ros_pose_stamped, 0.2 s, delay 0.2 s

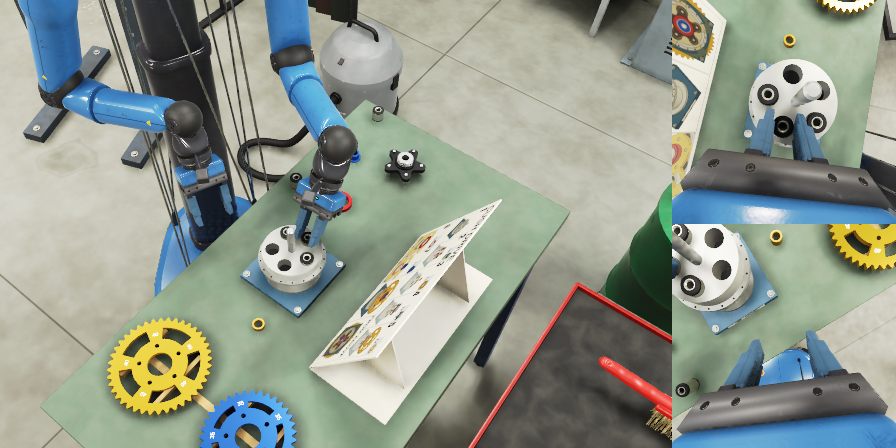R 343 -96 999, 43 -2 -90, 4 -100 4, 60. L 489 59 994, 21 -44 -87, -90 -44 0, 28. Base. Camera 1223 -283 2179, -50 28 -82, 47 88 1
right_pose: {position: {x: 0.3429, y: -0.0958, z: 0.9990}, orientation: {x: 0.976, y: 0.023, z: 0.218, w: 0.016}}
right_gripper: {position: 0.0602}
left_pose: {position: {x: 0.4891, y: 0.0593, z: 0.9943}, orientation: {x: 0.822, y: -0.512, z: 0.213, w: 0.133}}
left_gripper: {position: 0.0282}
base: {forward: 0.0000, left: 0.0000, turn_left: 0.000}

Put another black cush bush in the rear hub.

right_pose: {position: {x: 0.3428, y: -0.0958, z: 0.9991}, orientation: {x: 0.975, y: 0.023, z: 0.219, w: 0.015}}
left_pose: {position: {x: 0.4892, y: 0.0593, z: 0.9894}, orientation: {x: 0.822, y: -0.512, z: 0.213, w: 0.133}}
left_gripper: {position: 0.0004}
base: {forward: -0.0001, left: 0.0001, turn_left: 0.000}
